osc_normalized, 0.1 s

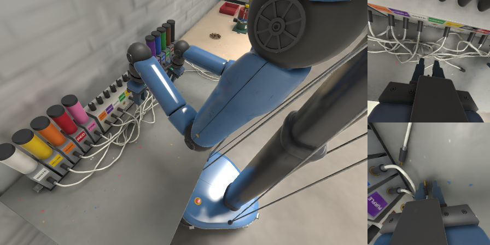R 509 -209 873, 31 -4 -95, -94 11 -31, 21. L 484 81 977, 17 1 -98, 3 -100 0, 24. Base. Camera 99 460 1507, 25 -55 -80, -88 -47 5

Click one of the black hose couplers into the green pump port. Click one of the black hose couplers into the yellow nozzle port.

[0.031, -0.001, 0.002, 0.000, 0.000, 0.000, 0.55, -0.037, 0.021, 0.020, -0.008, 0.018, 0.001, 0.48, 0.000, 0.000, 0.000]
